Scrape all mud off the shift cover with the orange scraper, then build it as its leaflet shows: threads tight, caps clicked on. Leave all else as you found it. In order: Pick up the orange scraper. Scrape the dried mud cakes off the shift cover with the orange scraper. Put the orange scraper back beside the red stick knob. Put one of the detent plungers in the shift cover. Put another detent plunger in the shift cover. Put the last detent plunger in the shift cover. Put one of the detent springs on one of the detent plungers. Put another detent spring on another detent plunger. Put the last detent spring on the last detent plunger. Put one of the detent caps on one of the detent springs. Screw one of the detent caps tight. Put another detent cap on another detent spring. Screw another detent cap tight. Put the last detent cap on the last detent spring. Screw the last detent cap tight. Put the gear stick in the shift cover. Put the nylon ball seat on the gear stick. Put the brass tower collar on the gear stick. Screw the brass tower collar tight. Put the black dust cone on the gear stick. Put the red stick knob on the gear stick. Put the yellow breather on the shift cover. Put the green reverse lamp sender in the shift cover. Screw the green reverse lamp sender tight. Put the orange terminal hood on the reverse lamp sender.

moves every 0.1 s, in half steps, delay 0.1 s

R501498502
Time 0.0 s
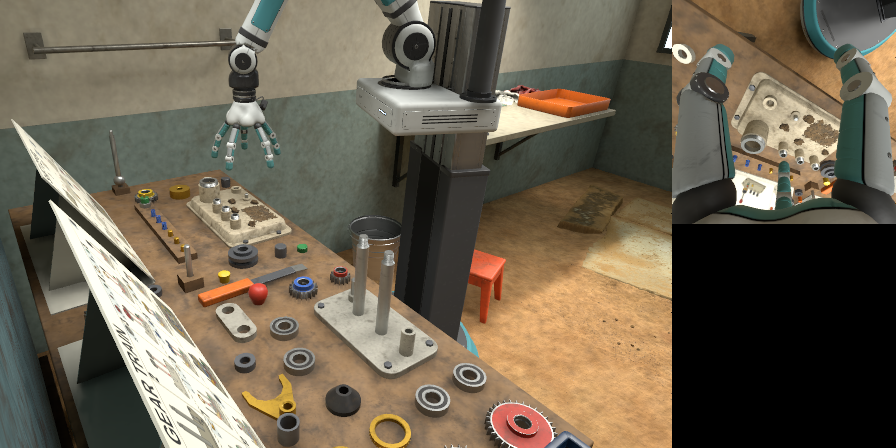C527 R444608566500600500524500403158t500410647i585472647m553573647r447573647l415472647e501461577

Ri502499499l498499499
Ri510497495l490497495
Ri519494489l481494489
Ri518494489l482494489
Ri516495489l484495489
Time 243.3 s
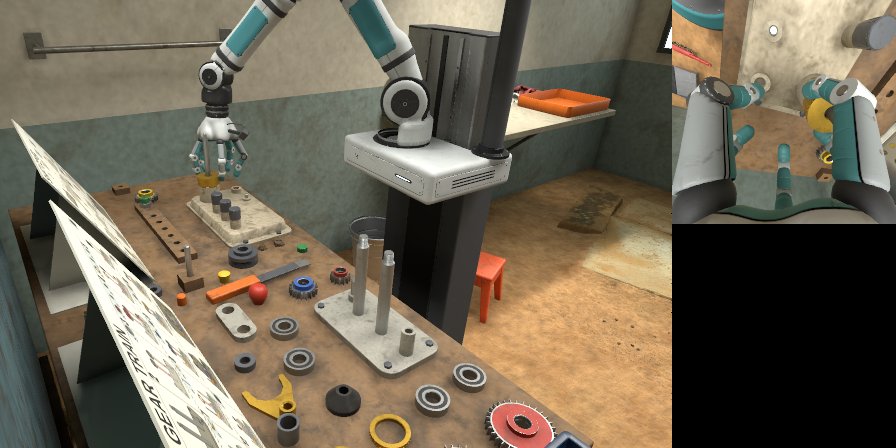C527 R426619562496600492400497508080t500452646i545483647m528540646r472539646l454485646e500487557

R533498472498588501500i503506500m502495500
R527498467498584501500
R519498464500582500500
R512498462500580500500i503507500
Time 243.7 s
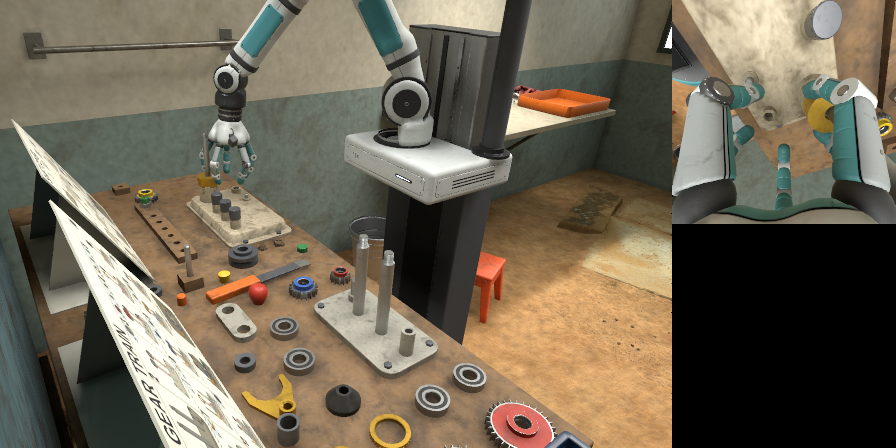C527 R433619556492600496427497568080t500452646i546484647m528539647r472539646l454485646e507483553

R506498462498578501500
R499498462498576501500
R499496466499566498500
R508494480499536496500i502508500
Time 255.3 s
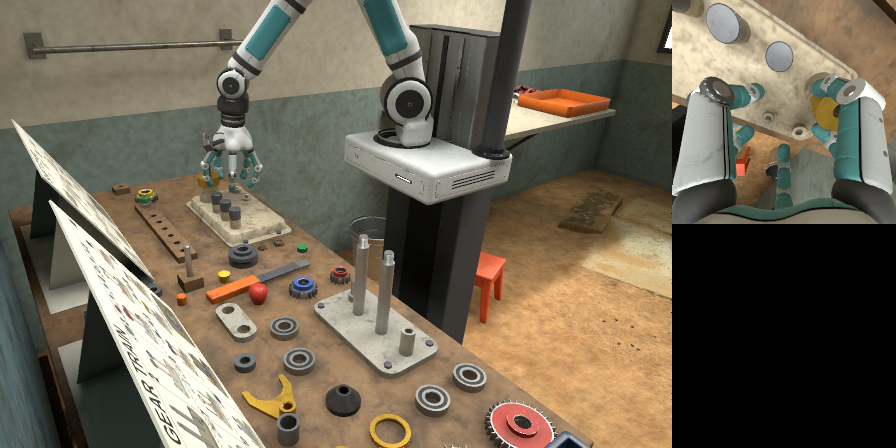C527 R437619547494600500482499598077t500452646i555488647m529533646r472539646l454485646e510481549

R511478500498498494500i496508499m499505501
Ri495506499m499506501
Ri495503499
Ri495501499
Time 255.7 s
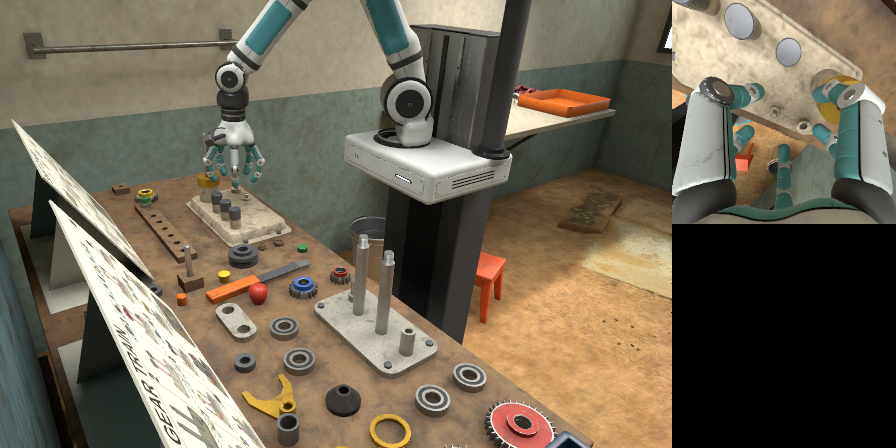C527 R439616547497600499482500598078t500452646i553494647m528536647r472539646l454485646e512481549

Ri495499500
R504494494t500503500i494492500m498498500r501498500l502501500
R512482475t500505500i492492500m497496499r503496500l504502500
R523474450502500499500i493495500m497496500
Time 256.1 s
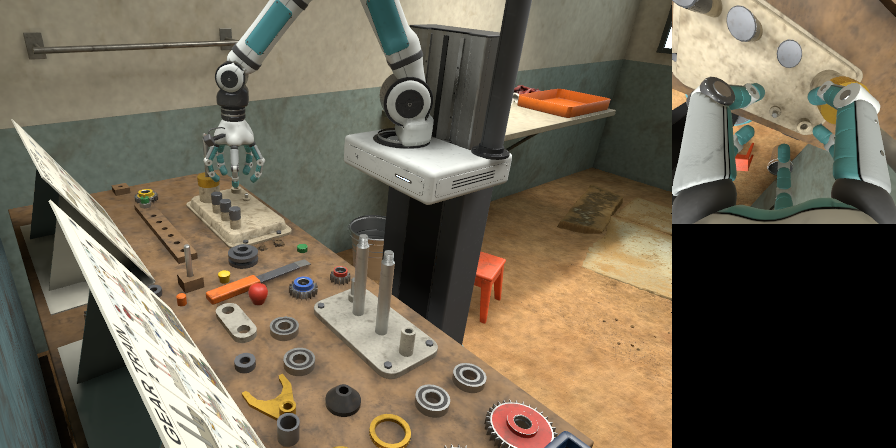C527 R439615546497600499482500598077t500453647i546491646m527538647r472538646l455485646e512480549

R533478425t500505500i495499500m497496500r503496500l504501500
R538488408t500501500i500499500m499500500r501500500l501500500
R542496403t500506498i492502498m495493497r505493498l508503498
R542498403497498499500t500501500i500499500m500499500r500500501l500500501
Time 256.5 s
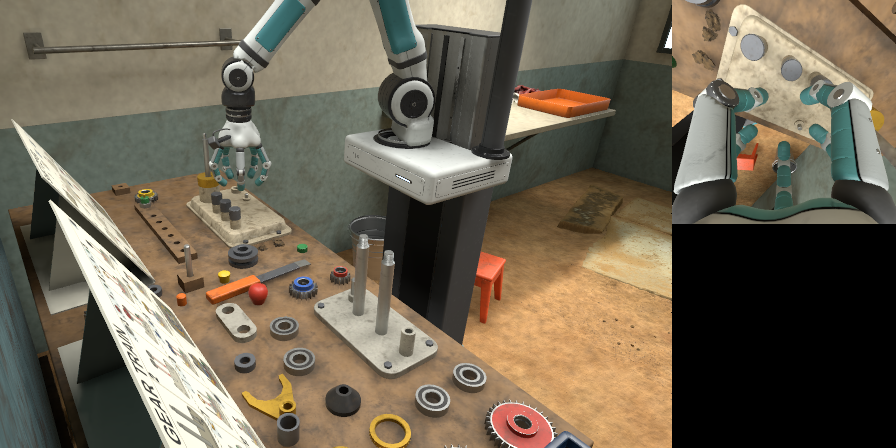C527 R446611528497600501482499598068t500458646i541487646m525534647r475535646l458486646e519478544

R544502402r500500501l500500501
R542504403i502499501r499501501l499499501
R542506403l501500500
R542506403m500501500
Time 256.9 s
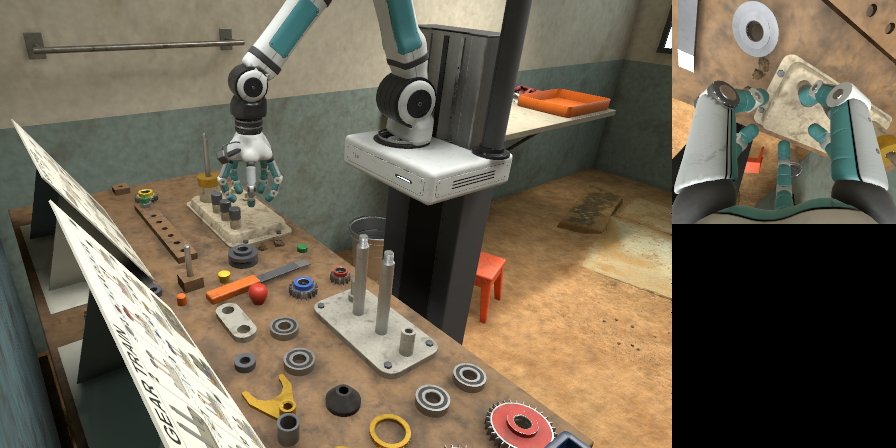C527 R455612509498600501481499598065t500459646i539487646m524532646r476534647l460487647e522478539

R540506403499498498500
R540508401
R542510401
R542510403
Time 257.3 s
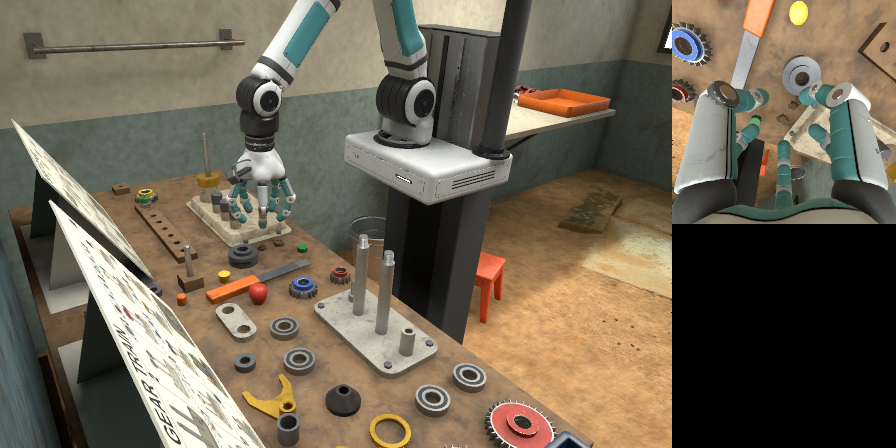C527 R464614487498600501480499598066t500459646i539487646m524533646r476533647l461487647e522479531

R541510405
R541510405
R540510403497498499500
R540512403
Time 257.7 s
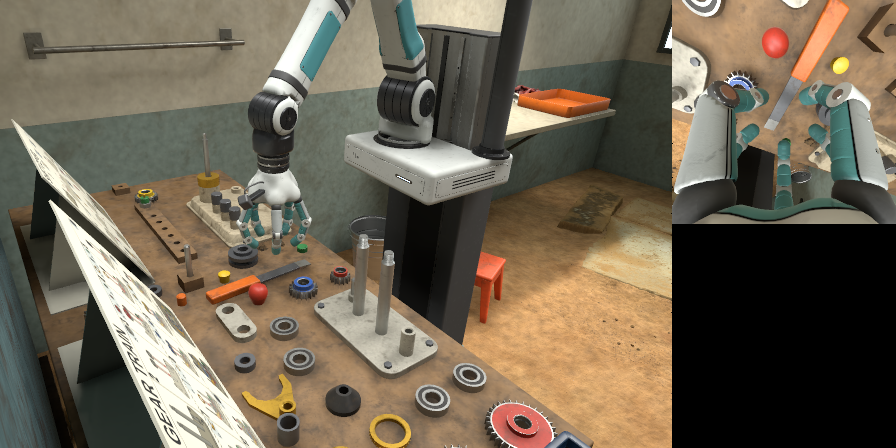C527 R474617462499600501480499598066t500459646i539487646m524533646r476533647l461487647e521483520

R541512405
R541512405
R541512405
R543512405
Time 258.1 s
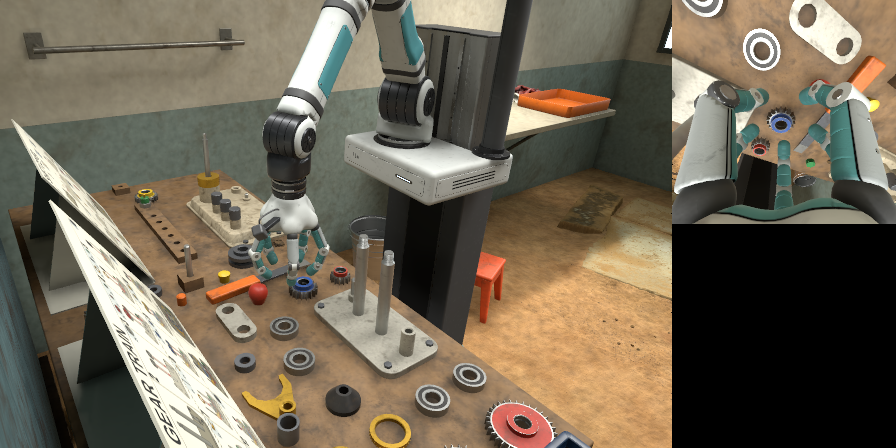C527 R483620440499600501479499598066t500459646i539487646m524533646r476533647l461487647e521488508

R543512405497498499500
R541514405
R539514406499500498500
R541514405499500498500
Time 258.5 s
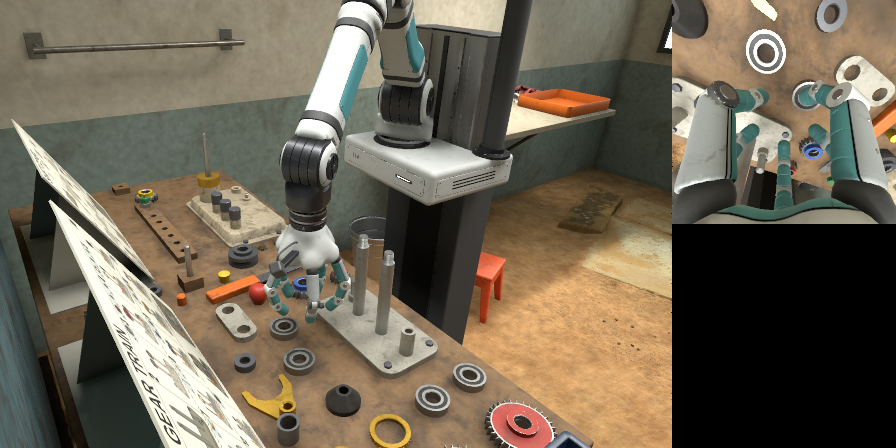C527 R493623418499600501478499598066t500459646i539487646m524533646r476533647l461487647e523497494

R541514405
R541516405
R541518405497498499500
R538518415
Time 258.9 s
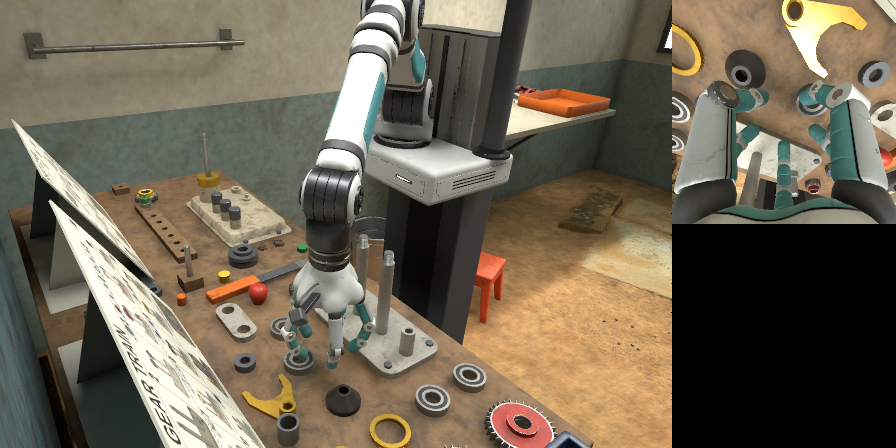C527 R502627396500600501478499598066t500459646i539487646m524533646r476533647l461487647e525510481

R530516434
R519512457
R508504480
hold
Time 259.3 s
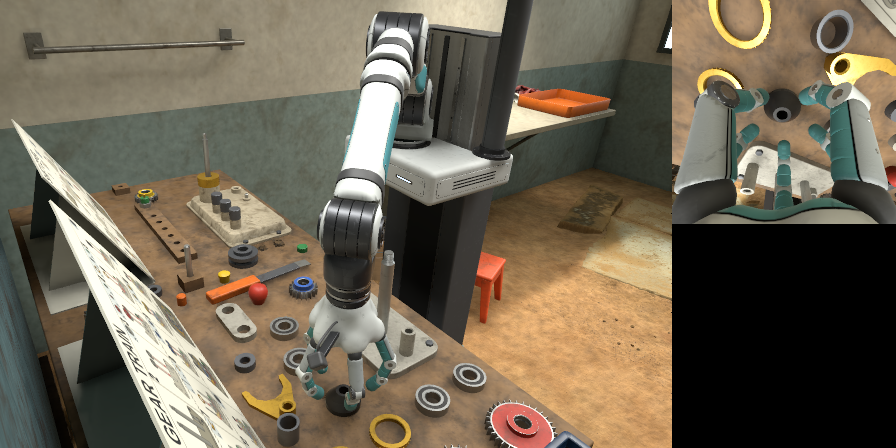C527 R507631383500600501477499597066t500459646i539487646m524533646r476533647l461487647e528523472

hold
hold
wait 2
R499496504
hold
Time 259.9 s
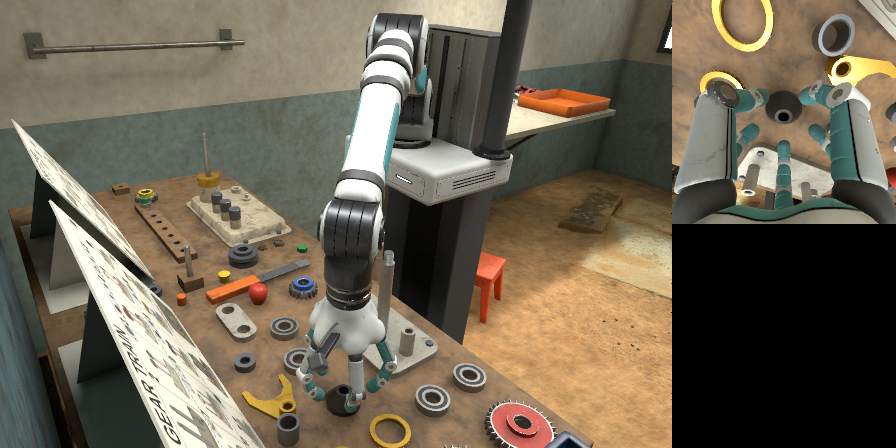C527 R507631382500600500477500597066t500459646i539487646m524533646r476533647l461487647e528523472

hold
hold
R501516504
R503534503
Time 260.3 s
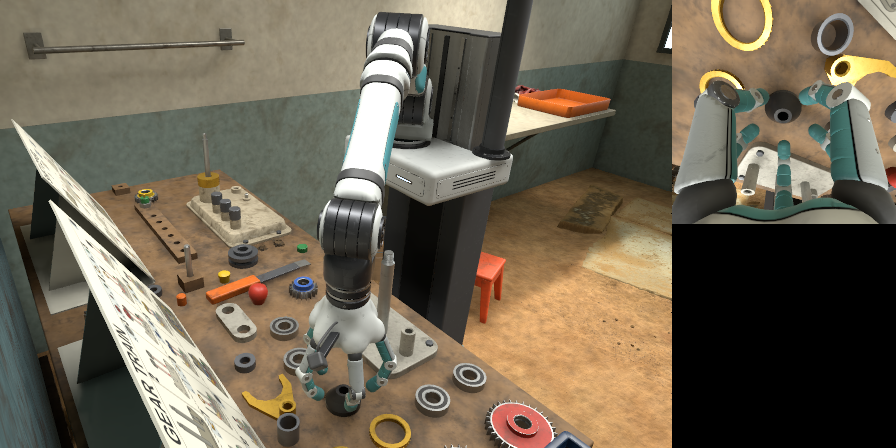C527 R507631383500600500477500597066t500459646i539487646m524533646r476533647l461487647e528523472

R503538503
R501532502t500501500i499501500m499499500r501498500l502501500
R501518502t500505500i496502500m497496500r503496500l505502500
Rt500508500i493502500m495493500r505493500l508503500
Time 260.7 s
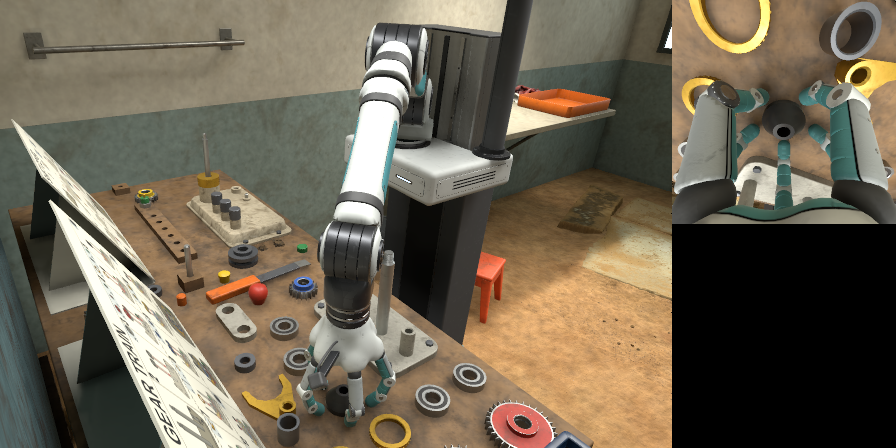C527 R507638383500600500477500597065t500459646i539488646m524533646r476533647l461488647e527527470

Rt500510500i490503500m494491500r507491500l510503500
Rt500501500i498500500m499499500r501498500l502500500
Rt500504499i494502498m496495498r504494498l507502498
Rt500504498i494502498m496495497r504495497l507502497
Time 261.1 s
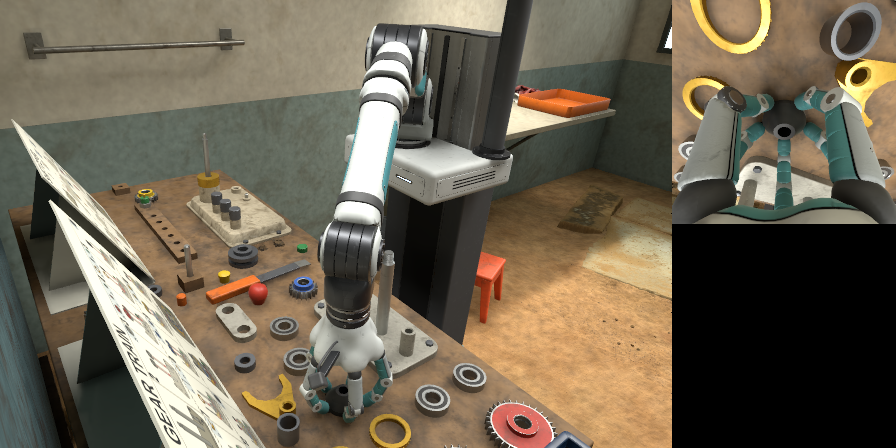C527 R508638382500600500477500597051t500467647i532490646m520528646r480527647l468490647e527527470

Rm496494498r504494498
hold
hold
R496486514
R490468527
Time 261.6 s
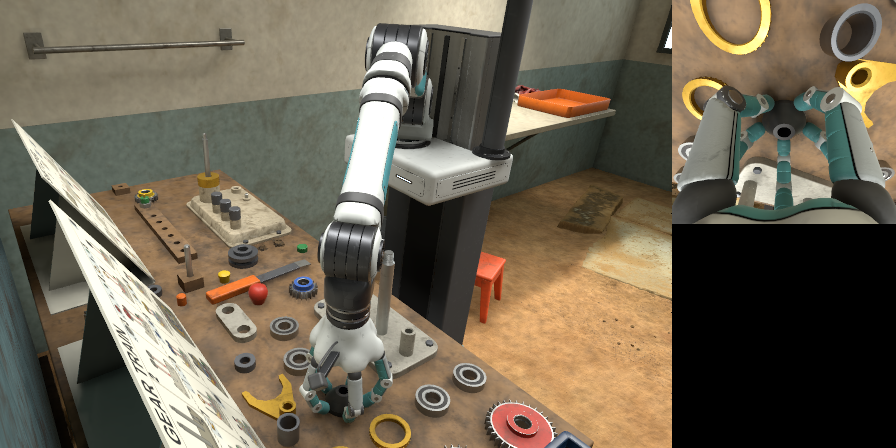C527 R507639383500600500477500597048t500468646i531490646m519526646r481526646l469490646e527527470

R475456549
R462456575
R456458587
R453460590
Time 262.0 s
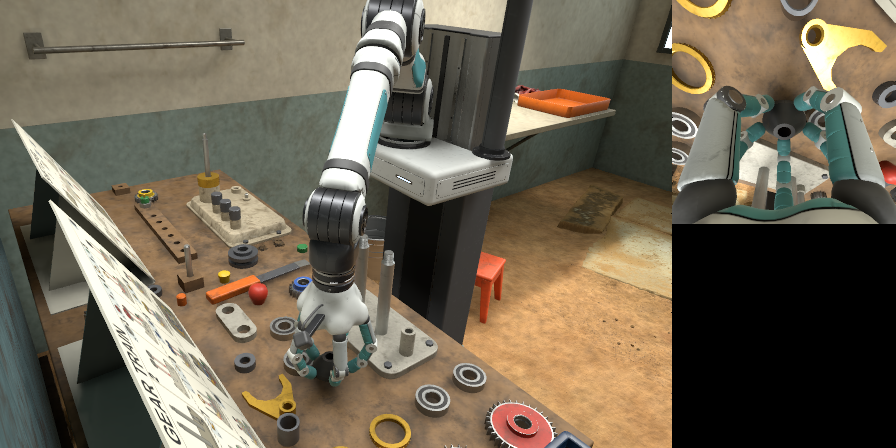C527 R501630395500600500477500597048t500468646i531490646m519526646r481526646l469490646e526515477

R453460590
R455462590
R456462592
R456464592
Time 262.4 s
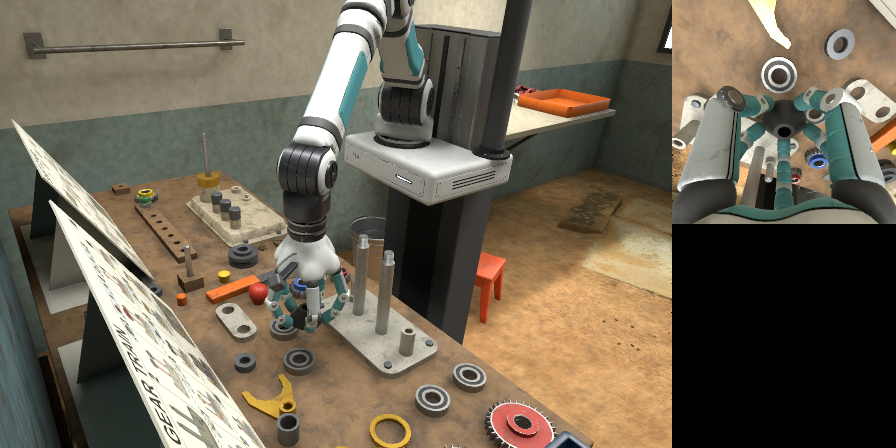C527 R491622415501600499478501597048t500468646i531490646m519526646r481526646l469490646e522501490

R453464590
R453464590
R455464590
R455464590
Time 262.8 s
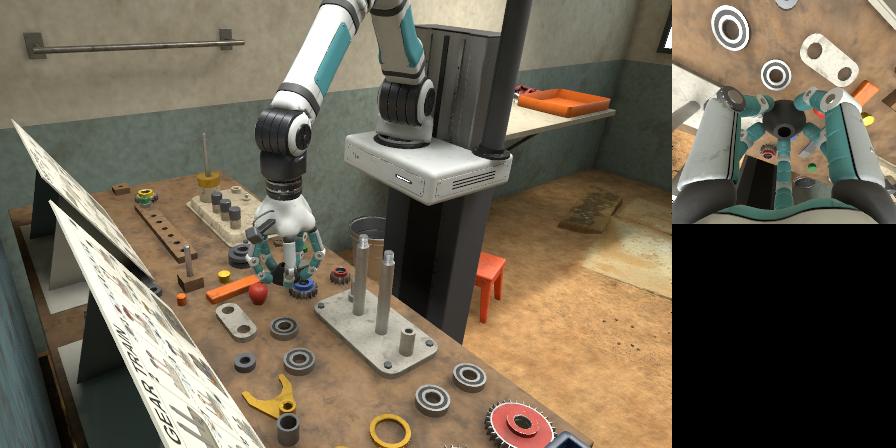C527 R480614435501600499477501597048t500468646i531490646m519526646r481526646l469490646e521491504

R453466590
R453466590
R454466592
R454466592501502502500
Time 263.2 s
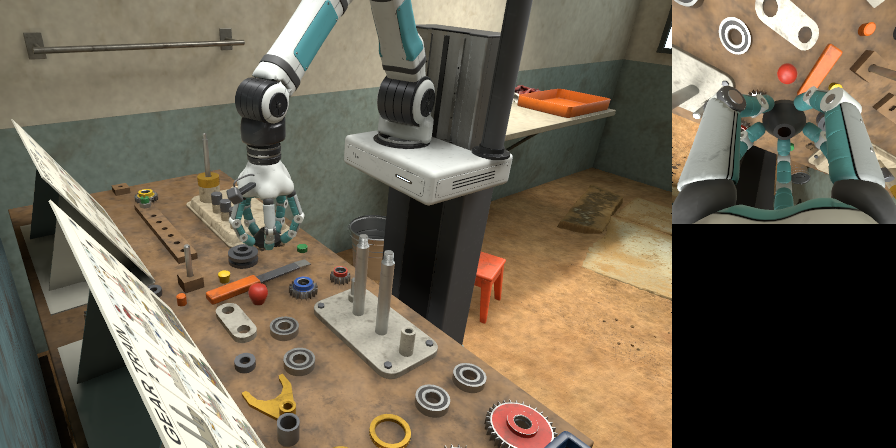C527 R470607454501600500477501597048t500468646i531490646m519526646r481526646l469490646e521484517

R453466590
R455468590
R456468592
R454468592
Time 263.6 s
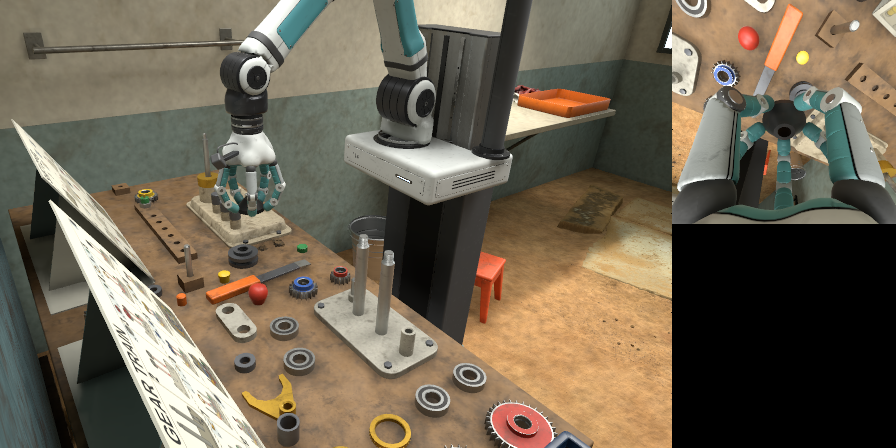C527 R460600474500600499478501598048t500468646i531490646m519526646r481526646l469490646e523479528

R453468590
R454470592
R454470592
R454470592
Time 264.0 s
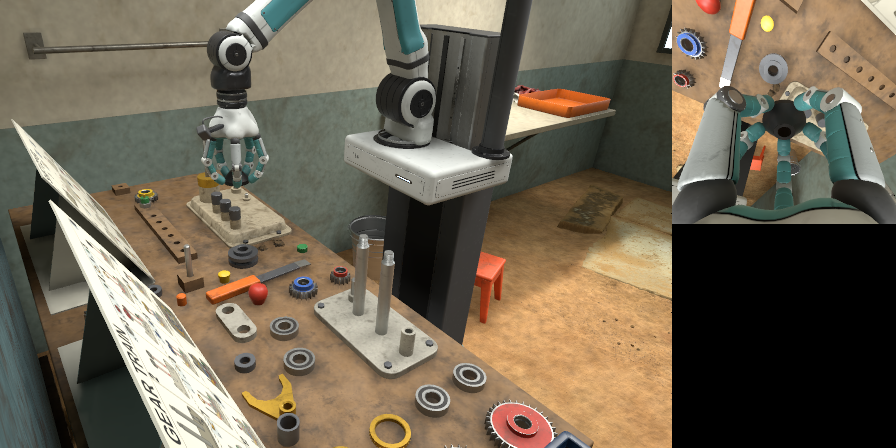C527 R449594495500600499478501598048t500468646i531490646m519526646r481526646l469490646e525477537

R453470590
R454472592
R452474593i494503497l505503498
R452474593
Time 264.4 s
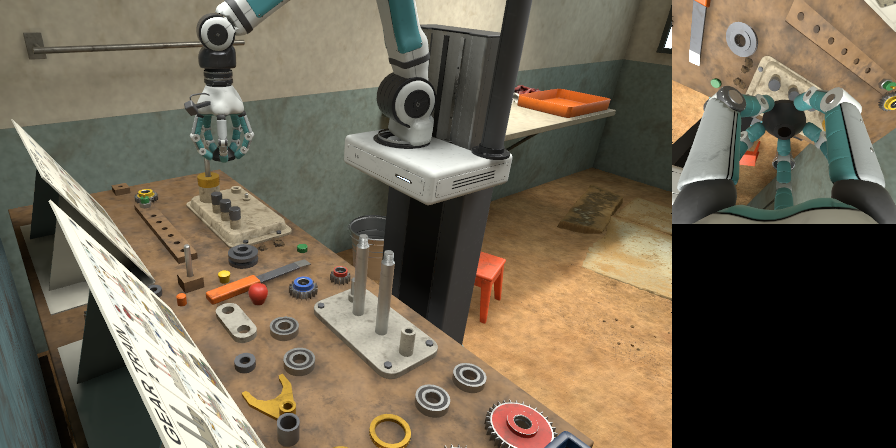C527 R439587515500600499478501598048t500468646i531490646m519526646r481526646l469490646e525477542

R452476593
R454478592
R454482592
R457490589
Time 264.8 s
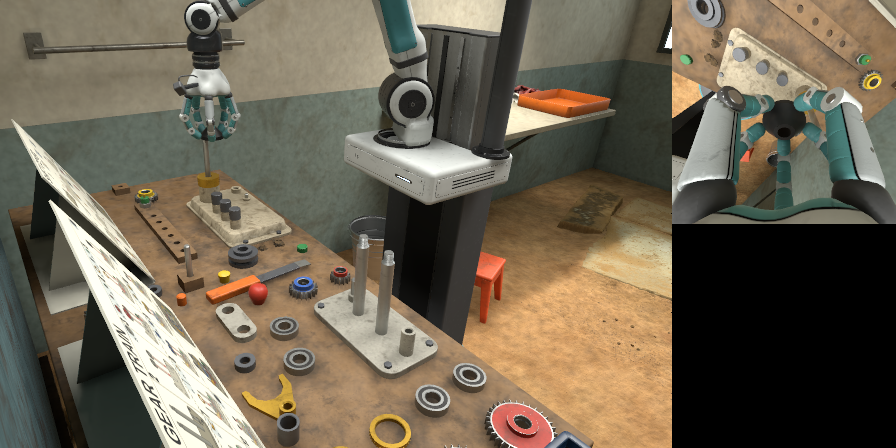C527 R428583535500600499478501598048t500468646i531490645m519526646r481526646l469490646e521477546

R464502572
R475512549
R488510525
hold
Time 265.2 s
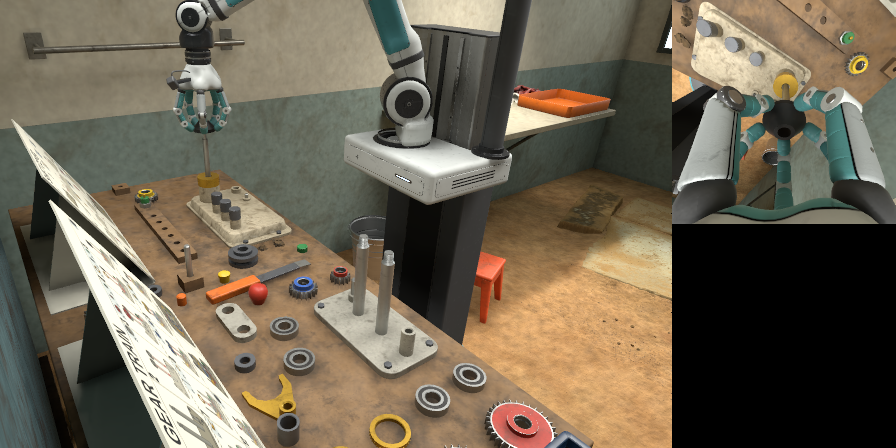C527 R421584549500600499478501598048t500468646i531490645m519527646r481526646l469490646e514480549

R502498499501502502500
R504498499
hold
R503500501
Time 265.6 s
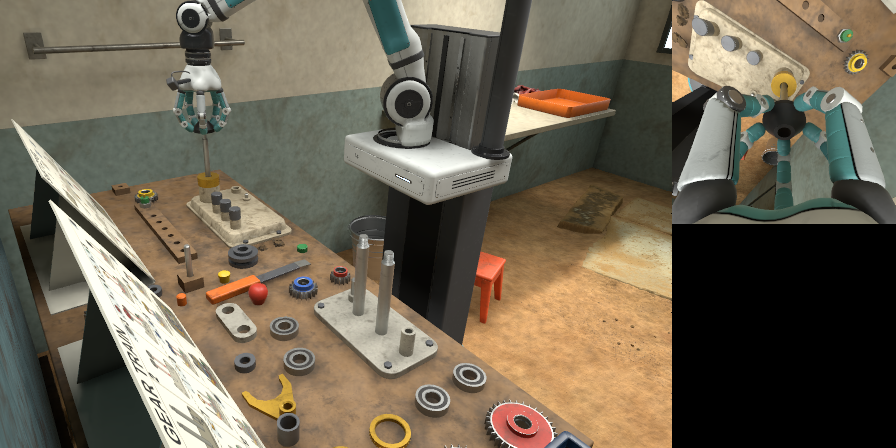C527 R421584549500600500479500598048t500468646i531490645m519527646r481526646l469490646e514480550

R502510499
R502522499
R502528499
R503532501
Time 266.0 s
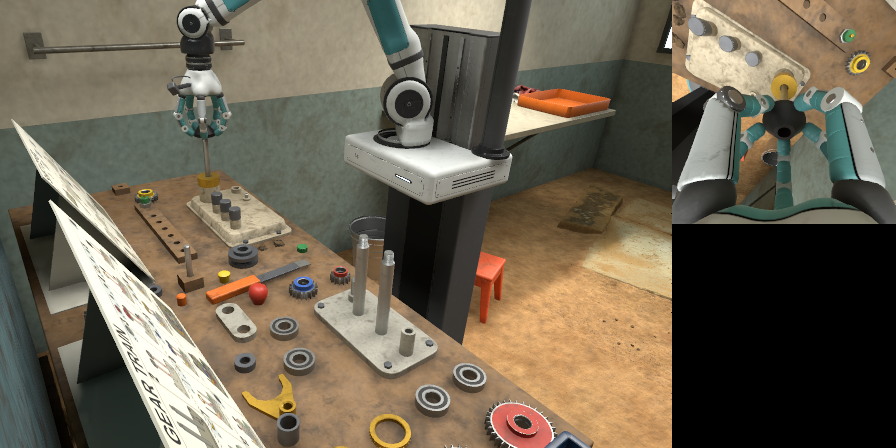C527 R421587549499600500479500598048t500468646i531490645m519527646r481526646l469490646e513480549

R501544502500500500500
R501556502
R503564501
R503566501i495502499m496495498r504495498l506502499
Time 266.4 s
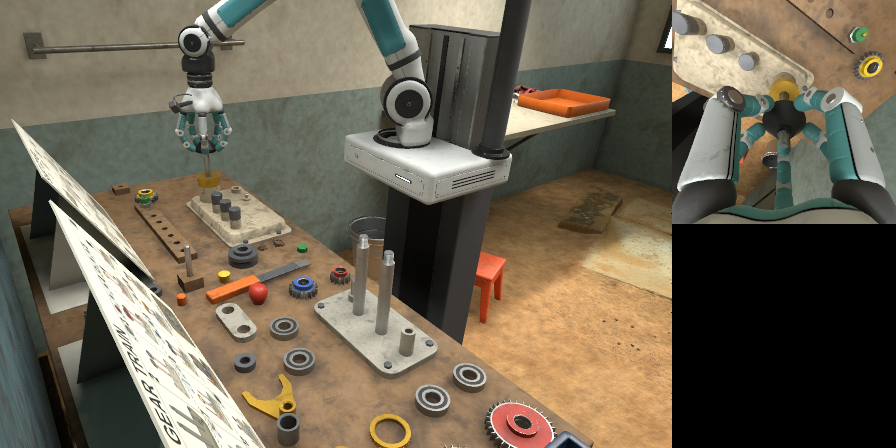C527 R420599549500600500479500598048t500468646i531490645m519527646r481526646l469490646e508482549

R503560501
R503548501t500502499i496501499m497496498r503496498l504501499
R502526499t500501500i498501499m499499499r501499499l501501499
Rt500499500i500500499m501500500r499500500l500500499
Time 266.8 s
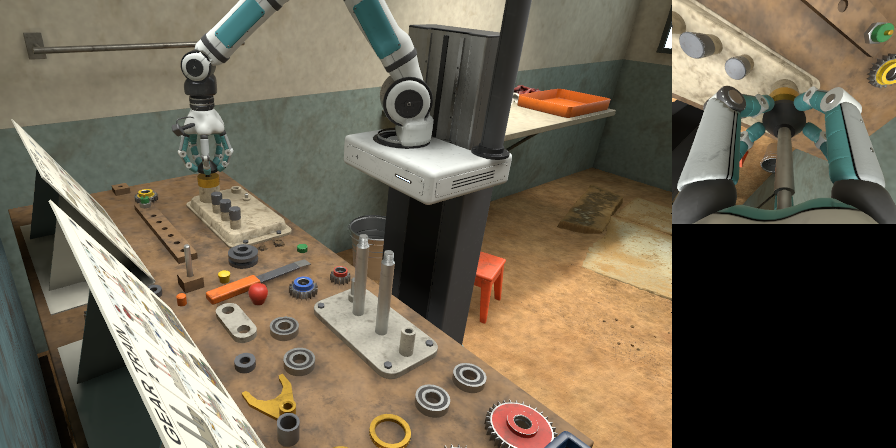C527 R421611549500600500479500598048t500468646i531490646m519527646r481526646l469490647e502486549

R503498501i501500499m501501500r499501500l499500499
Rt500499500i501500500
Rt500499500i501500500m501501500r499501500l499500500
Rt500497500i503499500m502503500r498503500l497499500
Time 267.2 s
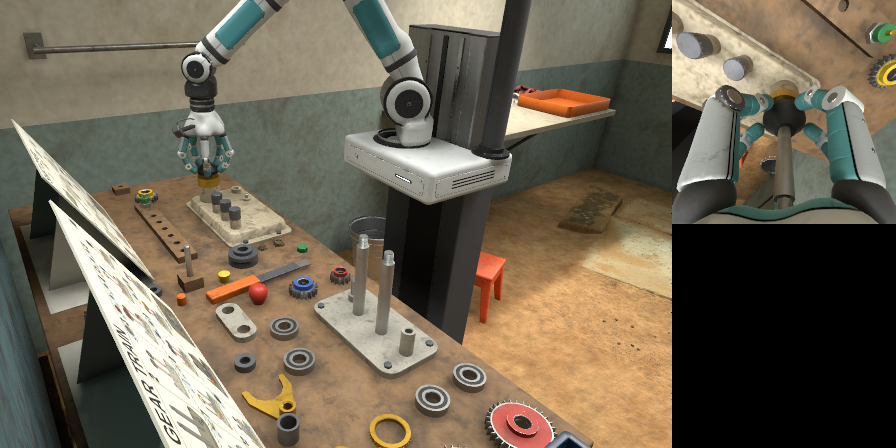C527 R421611549500600500479500598051t500467646i532489645m520528646r480527646l468490646e501486549

Rt500493500i507498500m504506500r496506500l493498500
Rt500493501i506498501l493498501
Rr497504500
Ri502499501m502502501
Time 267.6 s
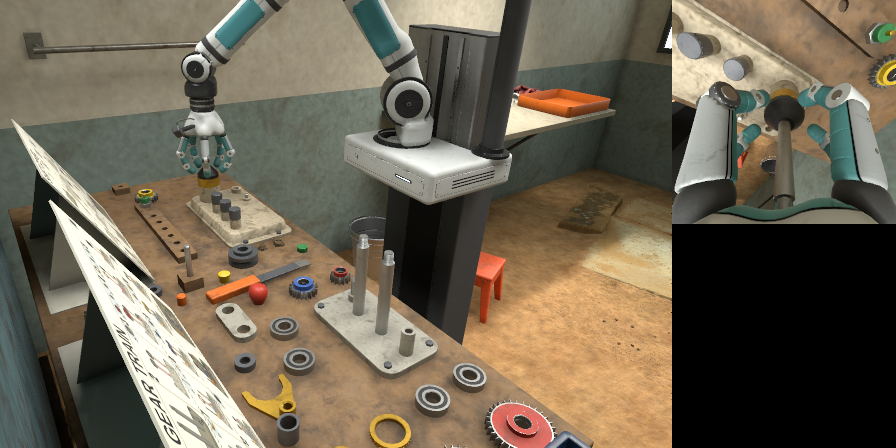C527 R421611549500600500479500598064t500460647i538488646m523533646r477532646l462488646e501486549

Rl499499500
R504500499i501500500
Rt500499500i501500500
hold
hold
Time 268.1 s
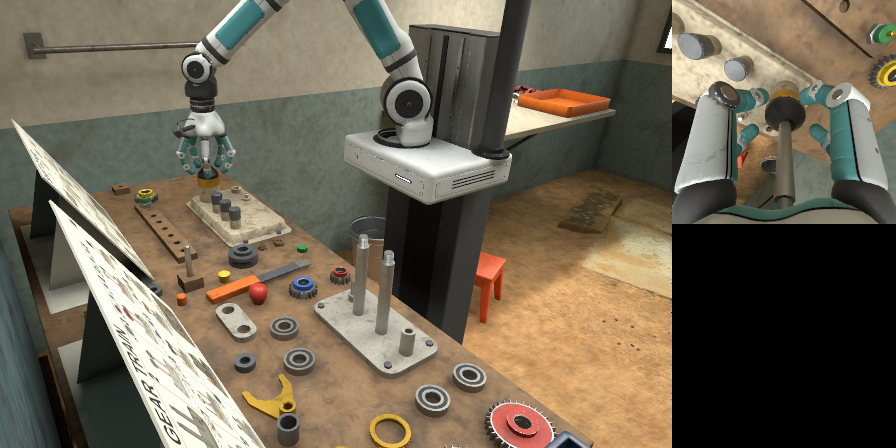C527 R421611549500600500479500598067t500459647i539487646m525534647r476533646l460487647e501486549

R503472501
R503446501
R501434502
R501434502
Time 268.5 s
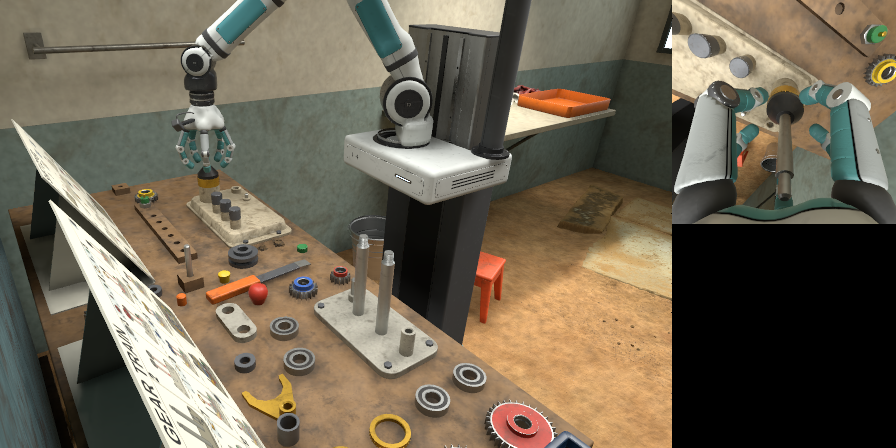C527 R421606549500600500479500598068t500458647i540487647m525534647r476534646l460487646e505484549

R501434502
R502436499t500503499i499500500m498498499r501499500l501501500
R505436496t500506499i495501500m497495499r503496500l504502500
R510440486500498500500t500506500m497496500
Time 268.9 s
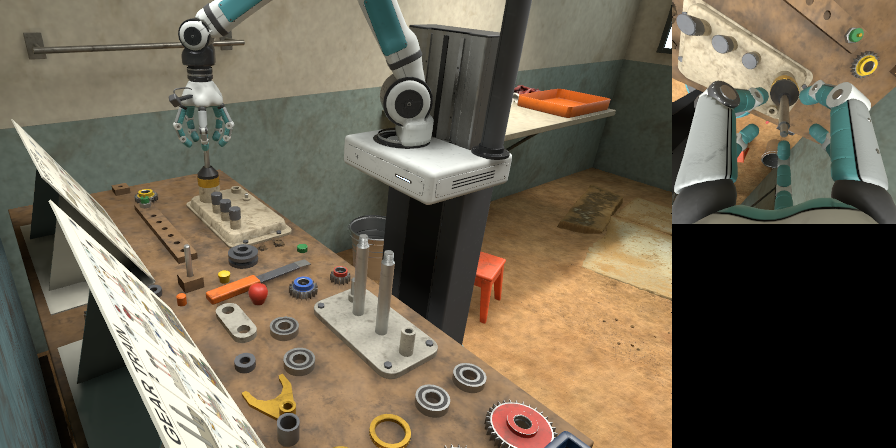C527 R421591549499600500479500598067t500458647i540487647m525534647r476533646l460487646e511481549

R523464456500494500500i496502500m497496500l505501500
R535494424499490498500t500501500i499501500m499499500r501499500l502500500
R542514409499490498500t500504499i495502499m497496499r503496499l506501499
R542524409500490500500t500501500i499500500m499499500r500499500l501500500
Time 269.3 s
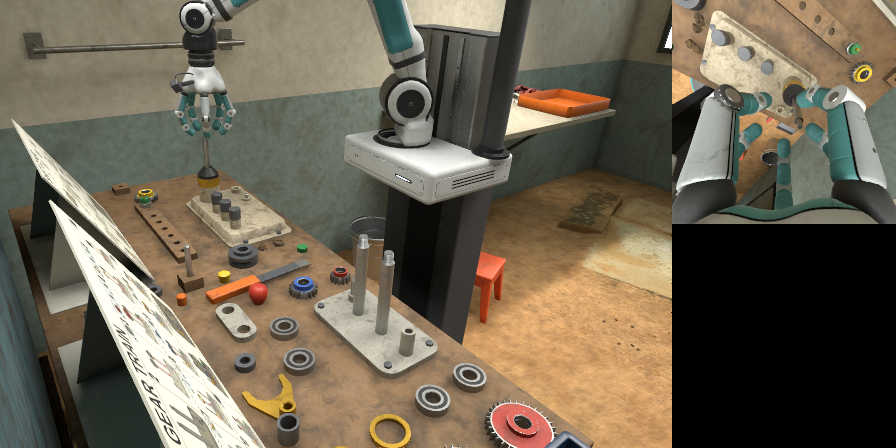C527 R425584539500600500475500597057t500464647i535489646m522530646r478530646l465489646e518478547

R543530411500488500500t500501500i499500500m499499500r501499500l501501500
R543532411498488501500t500504499i495502499m497496499r503496499l505502499
R543534411498490501500t500501500i499500500m500499500r501500500l501500500
R542534413499490498500t500499500m500500501
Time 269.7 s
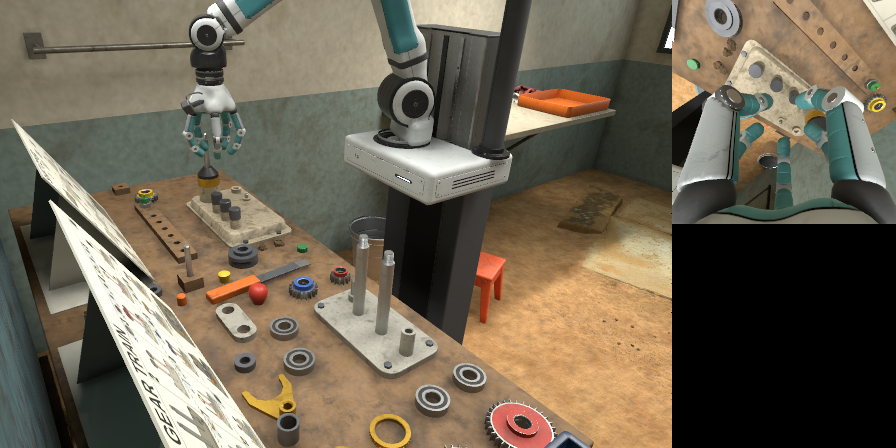C527 R435590519500600500467500594052t500466646i533489646m520528646r480528646l467489646e520478542

R542536413499490498500i502499501m501502501l498499501
R542538413498490501500r499501501
R542540413498490501500
R541540416497490499500
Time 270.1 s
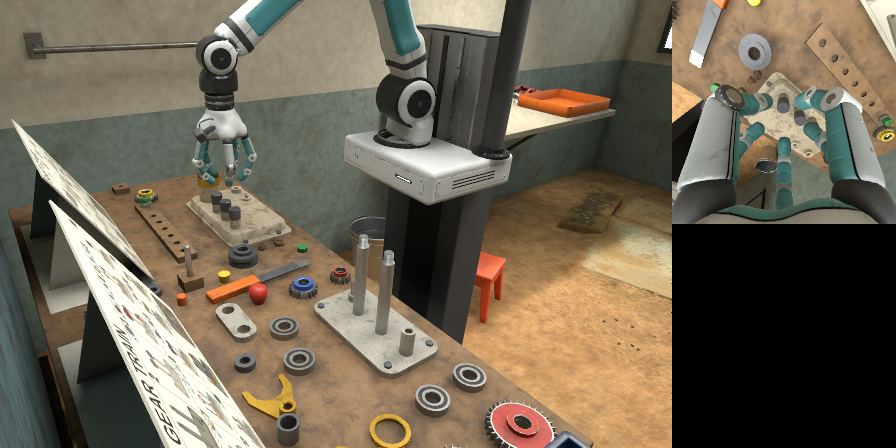C527 R444599499500600501459499591052t500466646i532489647m520528647r480528646l468489647e519479536

R539540417497488499500
R541540416498488501500
R540542414498490501500
R541542416498490501500
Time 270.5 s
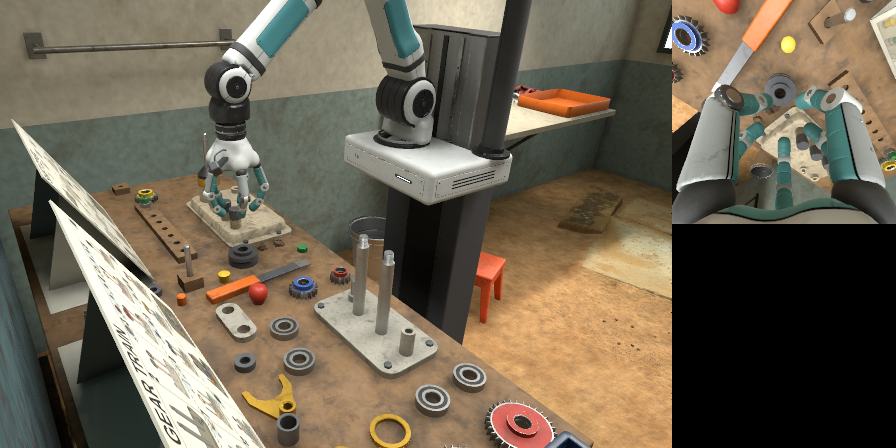C527 R452608479500600501452500588053t500465646i533489647m520528647r480528647l468489647e516482527

R539542417498490501500
R539544419497490499500
R538544419497490499500
R537544424498490501500
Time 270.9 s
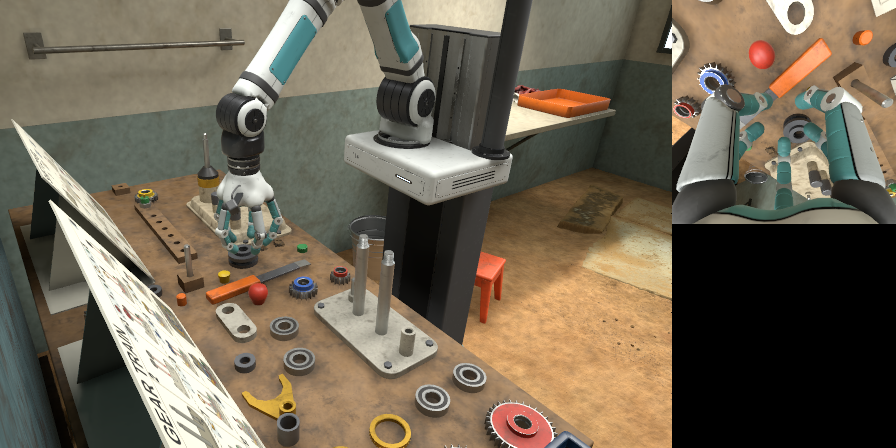C527 R461618460500600500445500584053t500465646i533489647m520528647r480528647l468489647e513487515

R530538439498492501500
R520530459499494498500
R511514482
R503502497498498501500
